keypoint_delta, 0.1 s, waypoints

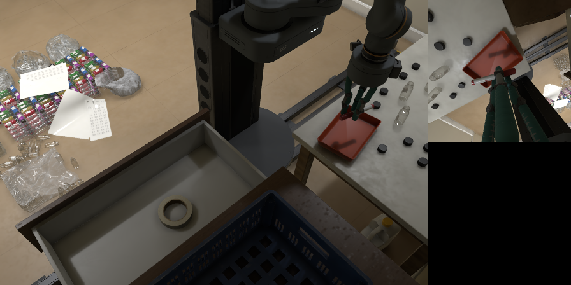R 365 790 714, -1 100 0, -62 -1 -78, 23. Camera 1551, -2 79 61, 100 3 0

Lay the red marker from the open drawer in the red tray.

R507512503488500480517501517
